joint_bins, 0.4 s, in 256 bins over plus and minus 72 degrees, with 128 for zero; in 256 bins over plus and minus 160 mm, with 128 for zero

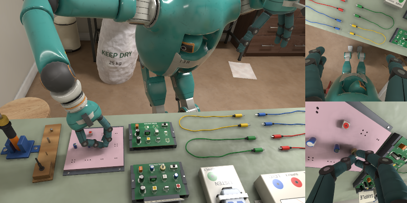R joints -38 101 50 99 -62 60 77, 431 -477 37, 20 29 -94, -26 93 24, 0, tips 0 -8 145, 12 8 146, -12 3 145. L joints 150 46 -82 89 -56 97 -12, 439 -3 297, 0 0 -100, 0 -100 0, 126, tips 0 75 145, 12 -74 147, -12 -74 147. Torso joints 363. Camera 815 -505 547, -67 32 -68, 37 93 7

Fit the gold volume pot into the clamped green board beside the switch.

129 127 130 128 127 131 129 0 128 128 128 128 128 128 128 128 128 128 128 128 128 128 128 128 255 128 128 128 128 128 128 128 128 128 128
